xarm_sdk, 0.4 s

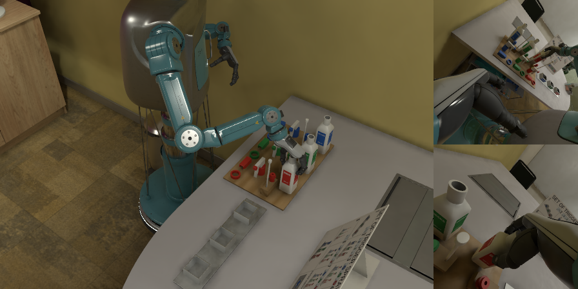R 512 -332 134, 0 0 -100, 89 -46 0, 46, tips 15 15 124, 21 76 125, 4 77 125. L 190 133 183, -32 -92 -22, -80 14 58, 96, tips 15 12 123, 21 -106 124, 4 -106 125. Base. Camera 428 -1448 1281, -12 71 -69, 99 16 -1
right.set_servo_cartesian([511.5, -332.0, 134.4, 179.9, 0.0, 62.4])
right.set_gripper_position(408)
right.move_thumb(15.1, 15.3, 124.3)
right.move_index(20.8, 76.1, 125.5)
right.move_middle(4.0, 76.7, 125.4)
left.set_servo_cartesian([190.4, 132.7, 183.2, 111.0, -51.8, -35.9])
left.set_gripper_position(850)
left.move_thumb(15.2, 12.0, 123.1)
left.move_index(21.2, -105.7, 124.2)
left.move_middle(4.1, -106.2, 125.3)
base.move(0.0, 0.0, 0.0)

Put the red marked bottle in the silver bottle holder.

right.set_servo_cartesian([495.1, -376.3, 188.8, 179.9, 0.0, 62.4])
right.set_gripper_position(276)
right.move_thumb(16.7, 39.1, 119.4)
right.move_index(20.3, 60.1, 122.3)
right.move_middle(4.2, 67.7, 123.4)
left.set_servo_cartesian([190.6, 132.5, 183.0, 111.0, -51.8, -36.0])
base.move(-0.2, -0.1, 0.0)
